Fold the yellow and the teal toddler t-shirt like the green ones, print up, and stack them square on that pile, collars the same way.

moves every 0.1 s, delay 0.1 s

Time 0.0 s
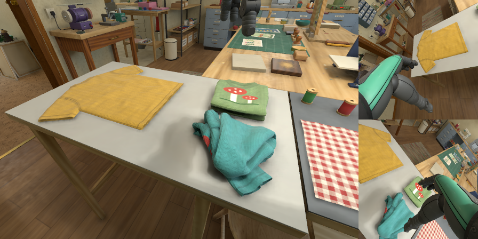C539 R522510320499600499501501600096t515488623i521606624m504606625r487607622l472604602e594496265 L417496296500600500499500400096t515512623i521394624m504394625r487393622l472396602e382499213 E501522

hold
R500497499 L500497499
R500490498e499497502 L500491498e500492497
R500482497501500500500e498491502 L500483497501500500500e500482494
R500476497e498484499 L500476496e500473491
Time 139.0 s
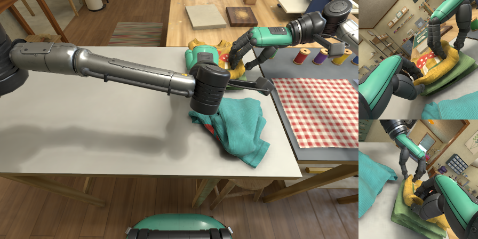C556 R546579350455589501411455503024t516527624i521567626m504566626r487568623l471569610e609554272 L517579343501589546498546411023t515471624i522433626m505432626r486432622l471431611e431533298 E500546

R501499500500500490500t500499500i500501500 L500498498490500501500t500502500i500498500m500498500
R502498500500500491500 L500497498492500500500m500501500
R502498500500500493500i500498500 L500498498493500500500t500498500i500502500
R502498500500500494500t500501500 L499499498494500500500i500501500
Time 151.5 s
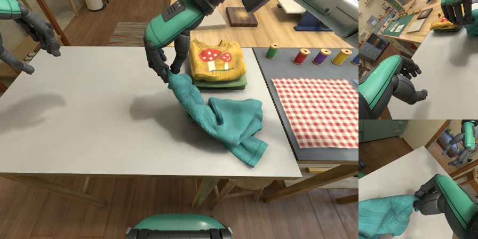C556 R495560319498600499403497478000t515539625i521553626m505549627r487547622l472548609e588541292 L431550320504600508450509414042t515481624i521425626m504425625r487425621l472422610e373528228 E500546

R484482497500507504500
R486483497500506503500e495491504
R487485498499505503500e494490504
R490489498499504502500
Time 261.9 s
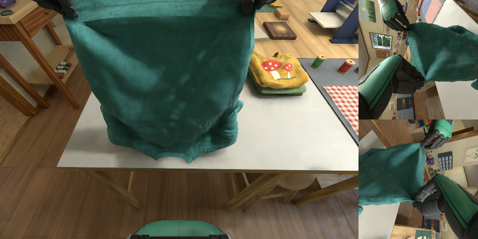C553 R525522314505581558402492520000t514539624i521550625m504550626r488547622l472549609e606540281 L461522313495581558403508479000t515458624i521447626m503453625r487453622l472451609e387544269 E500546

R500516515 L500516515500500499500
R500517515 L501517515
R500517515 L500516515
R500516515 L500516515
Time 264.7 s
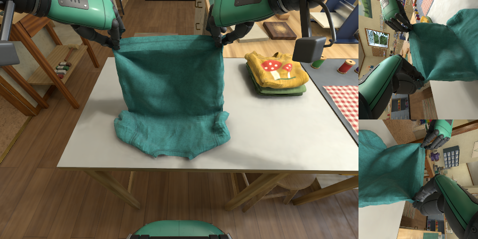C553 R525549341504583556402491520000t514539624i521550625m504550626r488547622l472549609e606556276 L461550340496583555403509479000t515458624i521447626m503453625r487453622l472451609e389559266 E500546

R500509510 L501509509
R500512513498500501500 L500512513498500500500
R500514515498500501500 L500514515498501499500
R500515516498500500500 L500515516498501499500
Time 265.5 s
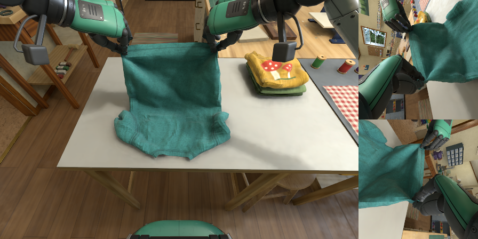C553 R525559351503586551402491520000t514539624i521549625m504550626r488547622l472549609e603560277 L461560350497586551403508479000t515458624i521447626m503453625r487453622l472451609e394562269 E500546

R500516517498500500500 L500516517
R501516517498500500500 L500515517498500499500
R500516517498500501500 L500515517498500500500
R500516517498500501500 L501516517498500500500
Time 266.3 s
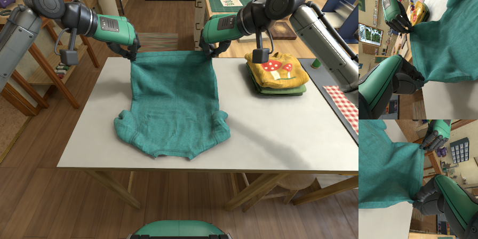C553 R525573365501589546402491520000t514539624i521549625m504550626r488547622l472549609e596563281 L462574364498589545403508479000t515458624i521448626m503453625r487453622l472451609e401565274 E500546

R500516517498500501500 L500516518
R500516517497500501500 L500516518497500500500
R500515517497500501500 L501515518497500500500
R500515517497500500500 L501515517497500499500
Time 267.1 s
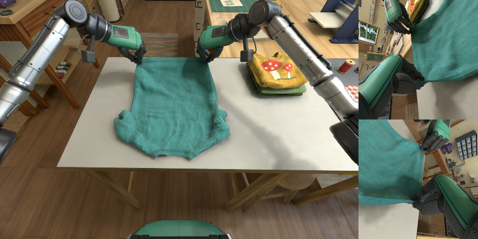C553 R525587379499593538402491520000t514539624i521549625m504550626r488547622l472549609e586563287 L462587378501593537403509479000t515458624i521448626m503452626r487453622l472451609e412565283 E500546

R501516517497499501500 L499516518497500499500
R500515517496500501500 L499515517496500499500
R500515515495500500500 L500514515496500499500
R500514513495500500500 L500514514496500500500
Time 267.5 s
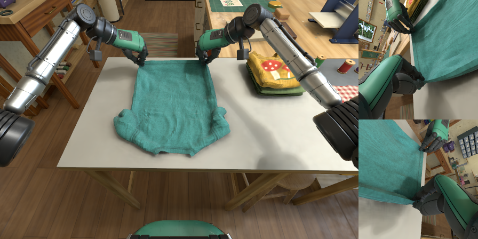C553 R525594386497595532402491520000t514539624i521549625m504550626r488547622l472549609e578561291 L462594385502595531403509479000t515457624i521447626m503452626r487453622l472451609e419563288 E500546

R500512510496500500500 L499511511496500500500
R500508507497500501500 L499507507497500500500
R500503503 L500503503
hold
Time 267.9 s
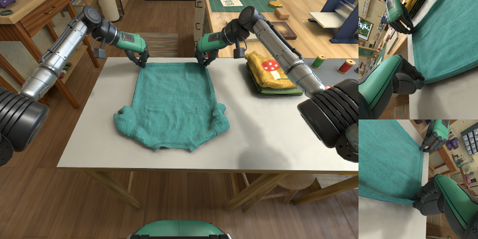C553 R525599390497596526402491520000t514539624i521549625m504550626r488547622l472549609e570557295 L462599389503597526403509479000t515457624i521447626m503452626r487453622l472451609e426558293 E500546

hold
hold
R500500500
hold
hold
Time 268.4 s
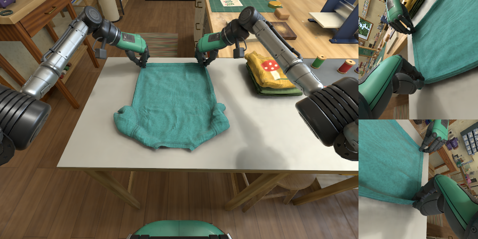C553 R525599390496596526402491520000t514539624i521549625m504550626r488547622l472549609e570557295 L462600389503597526403509479000t515457624i521447626m503452626r487453622l472451609e427558293 E500546

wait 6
Rt507542475
R501500500t506537480i497480490m501489494r499503500l500503501
R502500500t503515493i499497498m500503498r500508500l498510502
R502499500t501491500i500515501m498515500r499519502l500520501
R501498500t500483500i500519501m496522501r499520500l500518500
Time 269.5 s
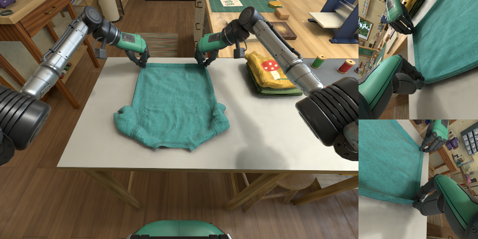C553 R526599390496596526402491520000t514540624i522551626m507553626r487551622l471555610e570557295 L462600389503597526403509479000t515457624i521447626m503452626r487453622l472451609e427558293 E500546

Rt502480501i499521500m498519499r500515500l501511499
R501497499t501487501i499512499m500509499r501508499l501507499
R501497499t500496500i499504499m500501499
R501496500
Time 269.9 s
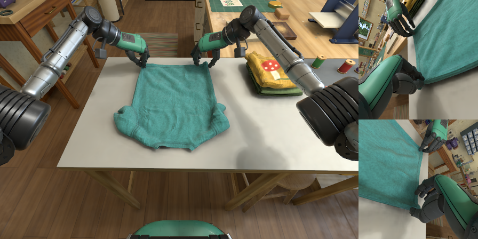C553 R526598390496596526402491520035t515522624i521572625m504572625r487570622l472571609e570557295 L462600389503597526403509479000t515457624i521447626m503452626r487453622l472451609e427558293 E500546

R500496500
R500495500t500501500
hold
hold
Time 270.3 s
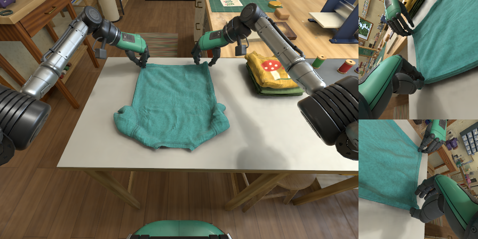C553 R526597390496596526402491520033t515523624i521571625m504571625r488570622l472573609e570556295 L462600389503597526403509479000t515457624i521447626m503452626r487453622l472451609e427558293 E500546

hold
R500493499t500497500i500503500m500503500r500504500l500503500
R500485497499500499500t500494500i500506500m500506500r500506500l500506500
R500477495498500499500
R498473493497499499500
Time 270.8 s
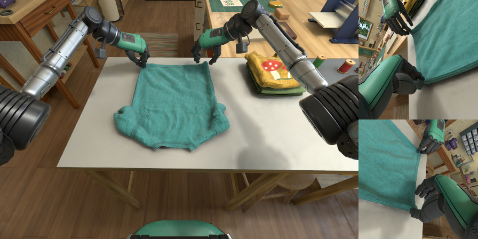C553 R526594390497597526402491520037t515521624i521573625m504573625r488574622l472575609e571556295 L462600389503597526403509479000t515457624i521447626m503452626r487453622l472451609e427558293 E500546

R497475489496498499500
R494479486496497499500
R490485480496496499500
R485486476497495499500
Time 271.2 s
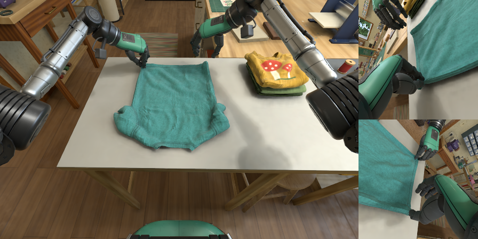C553 R525585386498598521402494518044t515517624i521577625m504577625r488576622l472578609e573553296 L462600389503597526403509479000t515457624i521447626m503452626r487453622l472451609e427558293 E500546

R480488471496495498500
R476488468496495498500e507504498
R474490467496495499500
R473492467496495499500
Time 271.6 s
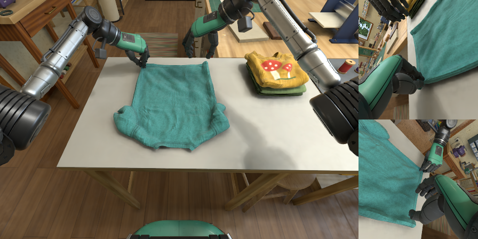C553 R517579374499599516401497512044t515517624i521577625m504577625r488576622l472578609e575554295 L462599389503597526403509479000t515457624i521447626m503452626r487453622l472451609e426558293 E500546

R471493467496495499500
R470495468496496499500
R470498471496496499500
R471499475497495499500
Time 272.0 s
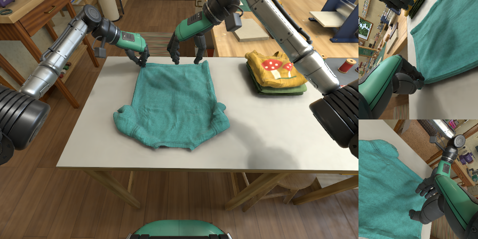C554 R506576361500599511400499505044t515517624i521577625m504577625r488576622l472578609e575557294 L462599389503597526403509479000t515457624i521447626m503452626r487453622l472451609e426558293 E500546

R472500476498495498500
R471500476498496498500
R470500477498496499500
R469501477497496499500
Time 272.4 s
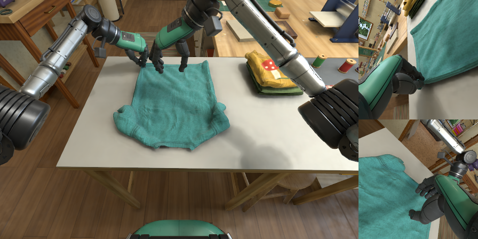C554 R494576351502600508400502499044t515517624i521577625m504577625r488576622l472578609e571558295 L462599389503597526403508479000t515457624i521447626m503452626r487453622l472451609e426558293 E500546

R469502478498496499500
R468502478498496499500
R468502478498496499500
R468502478498496499500
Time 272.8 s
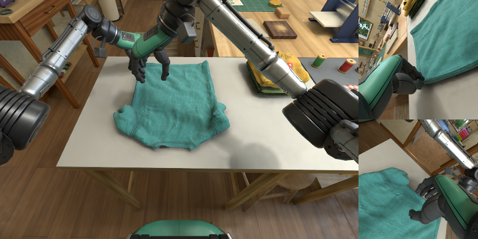C554 R482577341503600505400503493044t515517624i521577625m504577625r488576622l472578609e564558296 L462599389503597526403508479000t515457624i521447626m503452626r487453622l472451609e426558293 E500546

R469502479498496499500e481496502
R469503481498496499500
R470504482499496499500
R470507482499497499500 L500500500
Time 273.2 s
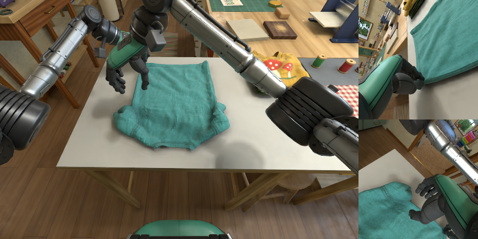C553 R469578333505600502401505487044t515517624i521577625m504577625r488576622l472578609e555557296 L462599389503597526403509479000t515457624i521447626m503452626r487453622l472451609e426558293 E500546

R473510484499497500500
R476514486e487501499
R482513489500498501500e494496501
R487509493e498492503
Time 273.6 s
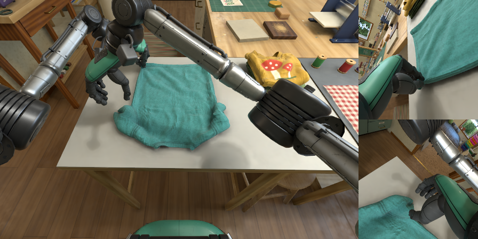C554 R457582326505600501402506483044t515517624i521577625m504577625r488576622l472578609e548558296 L462599389503597526403509479000t515457624i521447626m503452626r487453622l472451609e427558293 E500546

R493505496e500494502
R498502498500500500500
hold
hold
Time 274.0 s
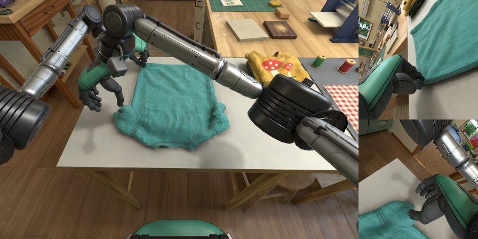C554 R454585325505600501402505482044t515517624i521577625m504577625r488576622l472578609e547556297 L462599389503597526403509479000t515457624i521447626m503452626r487453622l472451609e426558293 E500546

R499502500500499500500t500504500i500497500m500497500r500496500l500497500
R499505500500498500500t500505500i500495500m500495500r500495500l500495500e500497501
R498509500500497500500t500505500m500495500e500495502
R499510501501496499500t500504500i500499500m500499500e499496501
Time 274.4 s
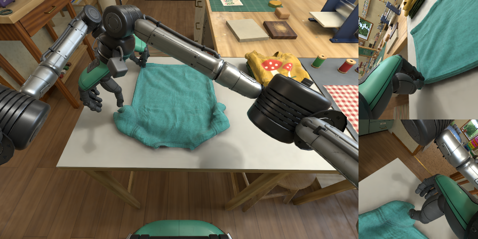C554 R454586324505600501402505481039t515520624i521574625m504574625r488573622l472576609e547555297 L462599389503597526403509479000t515457624i521447626m503452626r487453622l472451609e426558293 E500546

R498513500500495499500t501516497i500493499m500496499e497498500
R498514500500495499500t500503500i500498500m500498500e497498500
R499515500500495499500t500497500i500499500m500499500e498498500
R500514500501496499500e499499500
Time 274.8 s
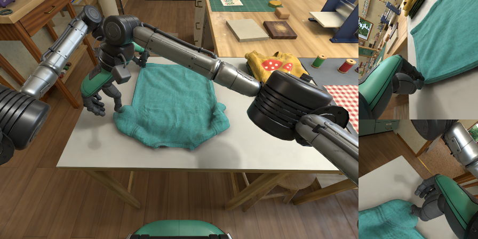C554 R453591325506600502403507475023t516531623i521569625m504570625r488572622l472574609e546554297 L462599389503597526403509479000t515457624i521447626m503452626r487453622l472451609e426558293 E500546

R500514500500497500500e501497501
R500515500500498500500e502496501
R501514501500498500500e502496501
R501512500e501498500
